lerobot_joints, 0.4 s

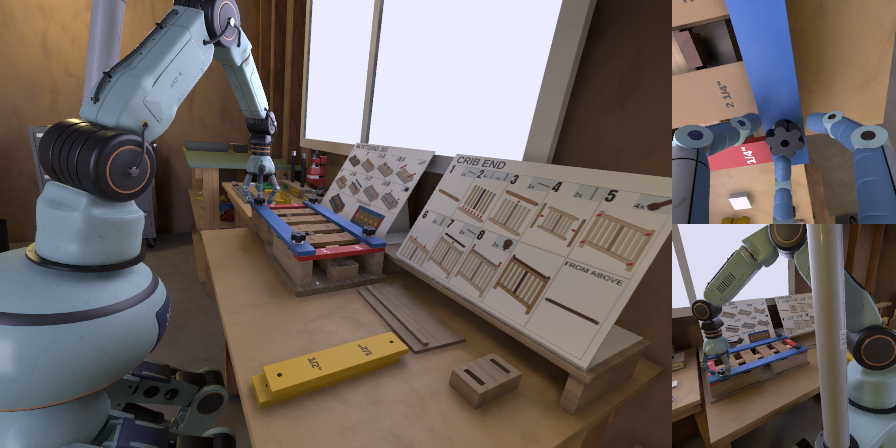R joints -49 25 98 -11 50 -84, 318 378 110, 0 0 -100, -76 65 0, 50, tips 0 -33 147, 29 16 147, -29 15 146. Torso joints 158. Base. Camera 81 -641 340, 45 85 -28, 89 -44 8
{"j1.pos": -48.7, "j2.pos": 25.2, "j3.pos": 98.5, "j4.pos": -11.0, "j5.pos": 49.6, "j6.pos": -84.4, "grip.pos": 35, "thumb_x.pos": 0.0, "thumb_y.pos": -33.4, "thumb_z.pos": 146.7, "index_x.pos": 28.8, "index_y.pos": 16.3, "index_z.pos": 146.7, "middle_x.pos": -28.7, "middle_y.pos": 15.2, "middle_z.pos": 146.2, "t1.pos": 158.4, "forward.pos": 0.0, "left.pos": 0.0, "turn_left.pos": 0.0}

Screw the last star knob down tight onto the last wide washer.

{"j1.pos": -48.7, "j2.pos": 25.2, "j3.pos": 98.5, "j4.pos": -10.9, "j5.pos": 49.5, "j6.pos": -84.4, "grip.pos": 19, "thumb_x.pos": 0.0, "thumb_y.pos": -21.4, "thumb_z.pos": 146.7, "index_x.pos": 17.8, "index_y.pos": 10.3, "index_z.pos": 146.7, "middle_x.pos": -18.4, "middle_y.pos": 10.5, "middle_z.pos": 146.2, "t1.pos": 158.4, "forward.pos": -0.2, "left.pos": 0.0, "turn_left.pos": 0.0}
